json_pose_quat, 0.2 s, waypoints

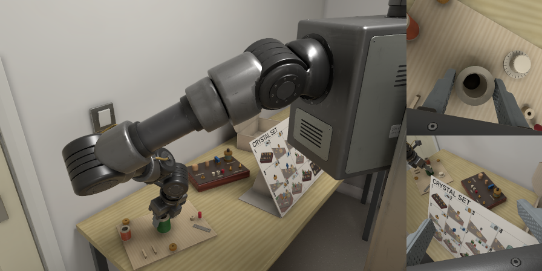R 493 -161 401, 25 80 -54, 97 -21 14, 110. L 373 454 53, 37 19 -91, 47 -88 0, 49. Base. Camera -420 532 709, 87 -25 -42, -29 -96 -3
{"right": {"position": [0.493, -0.161, 0.401], "rotation": [0.252, -0.661, -0.577, -0.408], "gripper": 0.110}, "left": {"position": [0.373, 0.454, 0.053], "rotation": [0.050, -0.949, -0.235, -0.205], "gripper": 0.049}, "base": [0.000, 0.000, 0.000]}

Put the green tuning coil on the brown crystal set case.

{"left": {"gripper": 0.041}}
